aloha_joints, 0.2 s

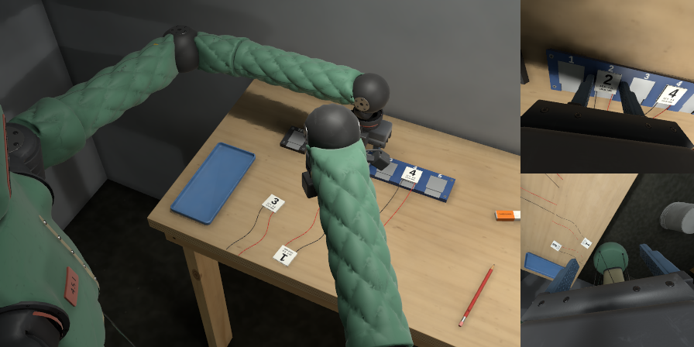R joints 97 39 -74 117 -75 106 -99, 635 -89 280, 0 0 -100, 0 -100 0, 110. L joints 78 42 -77 92 81 -95 94, 856 222 24, 0 0 -100, 71 -71 0, 47. Torso joints 590. Camera 362 -729 1202, 15 63 -76, 95 -30 -6
[1.368, 0.727, -1.348, 1.607, 1.418, -1.653, 1.640, 0.43, 1.700, 0.678, -1.284, 2.034, -1.317, 1.850, -1.736, 1.00, 0.590]

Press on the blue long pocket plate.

[1.378, 0.728, -1.341, 1.611, 1.426, -1.667, 1.642, 0.43, 1.700, 0.678, -1.284, 2.034, -1.317, 1.850, -1.736, 1.00, 0.591]
